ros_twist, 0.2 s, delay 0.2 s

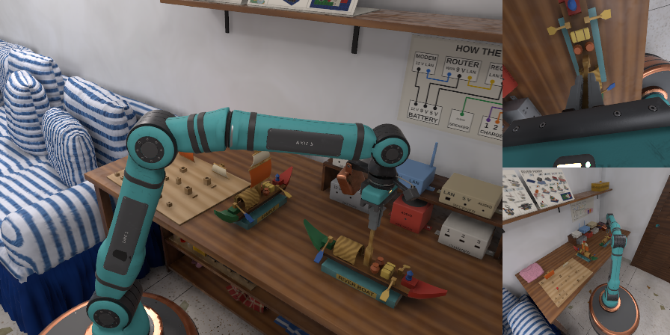R 533 -583 977, 0 0 -100, -100 -4 0, 8. Base. Camera -299 -938 1609, 63 61 -48, 69 -73 -1

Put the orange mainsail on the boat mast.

twist: {linear: {x: -0.001, y: -0.001, z: 0.002}, angular: {x: 0.00, y: 0.00, z: 0.00}}
gripper: {position: 0.018}
cmd_vel: {linear: {x: 0.000, y: 0.000}, angular: {z: 0.00}}
